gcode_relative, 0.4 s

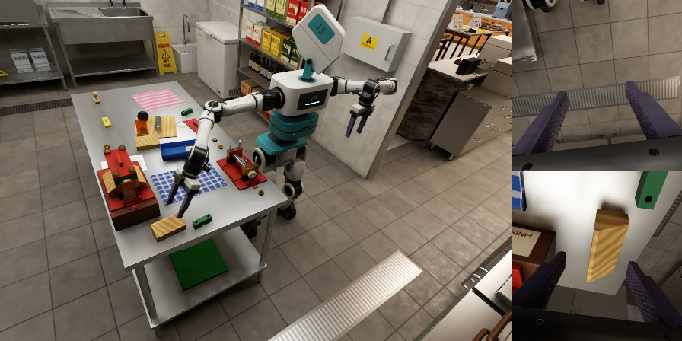R 310 -851 110, 4 -46 -89, 100 9 0, 85. L 373 125 265, -1 0 -100, -1 100 0, 80. Base. Camera 1119 -1080 1005, -61 48 -63, 54 83 10

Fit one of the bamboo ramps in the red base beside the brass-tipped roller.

M100 (base) 17.3 0.0 0.1
